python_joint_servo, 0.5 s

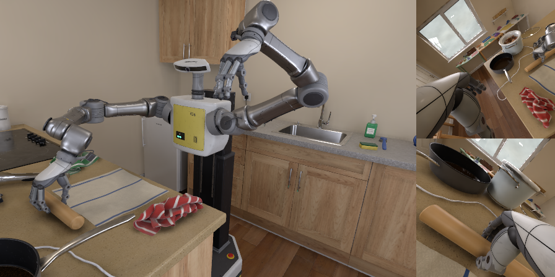R joints 89 29 -74 61 -118 67 -124, 780 8 940, 0 0 -100, 100 0 0, 36, tips 14 21 134, 25 72 136, 7 73 135, -11 74 131. L joints 14 116 32 107 113 -89 33, 454 460 1332, 0 0 -100, -100 0 0, 104, tips 9 10 133, 25 -112 135, 6 -113 135, -11 -113 131. Torso joints 657. Base. Camera 1045 834 1400, -76 -58 -28, -61 79 4
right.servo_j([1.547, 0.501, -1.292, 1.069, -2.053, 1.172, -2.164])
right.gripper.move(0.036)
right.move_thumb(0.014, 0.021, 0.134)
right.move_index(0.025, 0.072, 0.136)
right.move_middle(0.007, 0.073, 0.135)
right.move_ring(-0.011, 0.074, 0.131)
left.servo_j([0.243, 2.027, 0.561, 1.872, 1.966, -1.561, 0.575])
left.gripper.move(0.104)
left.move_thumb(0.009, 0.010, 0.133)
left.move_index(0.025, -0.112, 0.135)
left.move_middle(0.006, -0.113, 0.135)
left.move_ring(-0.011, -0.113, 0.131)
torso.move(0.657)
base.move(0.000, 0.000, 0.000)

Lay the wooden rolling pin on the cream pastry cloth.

right.servo_j([1.571, 0.544, -1.266, 1.170, -2.050, 1.240, -2.123])
right.gripper.move(0.021)
right.move_thumb(0.016, 0.050, 0.126)
right.move_index(0.023, 0.054, 0.130)
right.move_middle(0.006, 0.067, 0.133)
right.move_ring(-0.011, 0.070, 0.130)
left.servo_j([0.245, 2.026, 0.562, 1.873, 1.966, -1.563, 0.576])
